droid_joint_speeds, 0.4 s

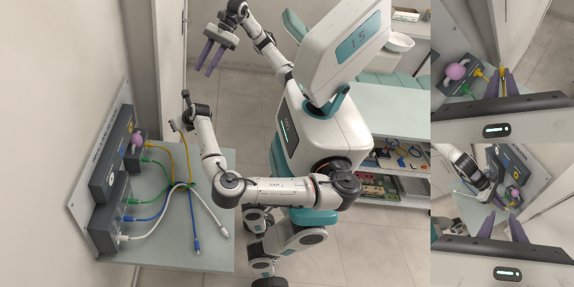R joints 77 78 -31 115 -68 93 -2, 414 -287 372, 45 46 -77, 72 -69 1, 40. L joints 88 2 -88 82 -109 55 30, 515 -203 162, 33 -55 -77, -83 -56 4, 16. Torso joints 360. Base. Camera 481 648 996, -11 -66 -74, -99 6 10

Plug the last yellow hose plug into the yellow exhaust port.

[0.00, 0.00, 0.00, 0.00, 0.00, 0.00, 0.00, 0.69, 0.24, 0.08, 0.12, 0.12, -0.15, 0.34, 0.78, 1.00, 0.000, 0.000, 0.000, 0.000]
